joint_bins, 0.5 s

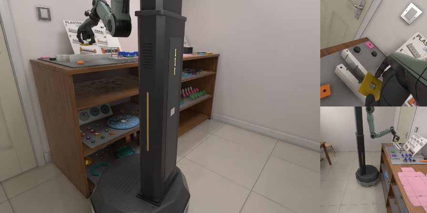R joints 32 3 116 18 -85 -27, 525 -181 997, 2 0 -100, 100 -2 2, 31, tips 21 22 132, 21 91 133, 8 54 76, -14 52 68. Torso joints 785. Base. Camera -483 756 1045, 41 -84 -35, -89 -45 2

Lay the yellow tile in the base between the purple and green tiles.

185 108 161 148 104 102 35 128 128 128 128 128 128 128 128 128 128 128 128 128 128 128 128
